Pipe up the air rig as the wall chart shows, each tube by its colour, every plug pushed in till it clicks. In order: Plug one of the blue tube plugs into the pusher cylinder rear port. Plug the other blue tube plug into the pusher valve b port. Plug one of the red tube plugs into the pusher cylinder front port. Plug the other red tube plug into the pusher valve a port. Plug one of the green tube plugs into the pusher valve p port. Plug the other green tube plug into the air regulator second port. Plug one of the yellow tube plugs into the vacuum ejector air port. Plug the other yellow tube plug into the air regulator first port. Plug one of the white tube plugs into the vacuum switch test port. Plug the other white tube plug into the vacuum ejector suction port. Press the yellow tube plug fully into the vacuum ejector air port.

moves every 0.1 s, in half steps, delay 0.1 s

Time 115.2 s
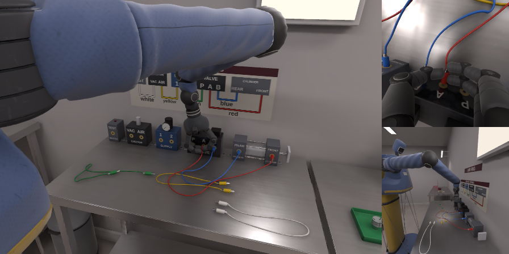C525 R517647501523597499404523513003t500487658i515512660m485514660e544513419

R501498514
R502496519
R502496519
R502498516
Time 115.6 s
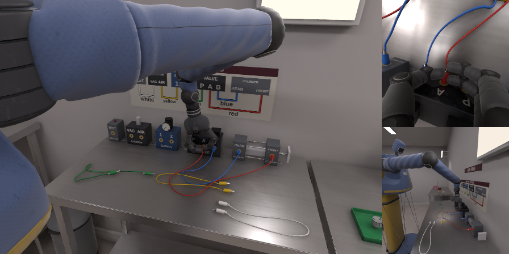C525 R517647503523597499404523513003t500487658i515512660m485514660e543513420

R500498507
R498498501
R498498497
R496498495
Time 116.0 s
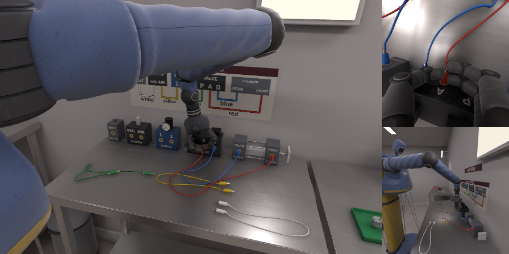C525 R517647503523597499404523513003t500487658i515512660m485514660e543513420

R495498494
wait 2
Rt500511493i500491495m500489494
Rt500503497i500498498m500497497
Rt500493499i500507499m500505499
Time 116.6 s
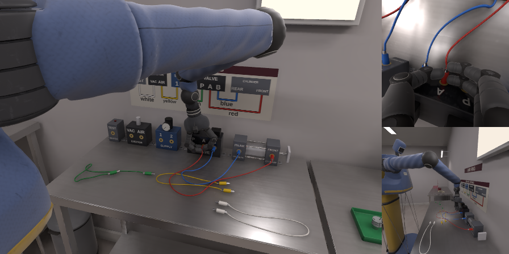C525 R517647503523597499404523513003t500487658i515512660m485514660e543513420

Rt500490500i500510500m500508500
Rt500490501i500510500m500509500
Rt500494501i500506501m500506501
Rt500498500i500502500m500502500
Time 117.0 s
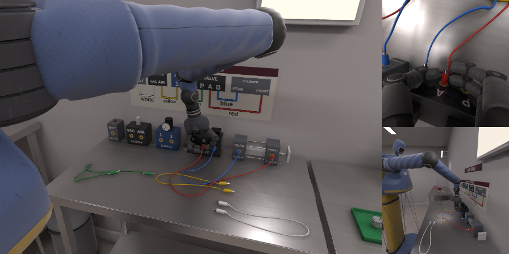C525 R517647502523597499404523513022t500477658i515522660m485521660e543513420

hold
R496490498t500501500i500499500
R495480494
R492466489
R486450481
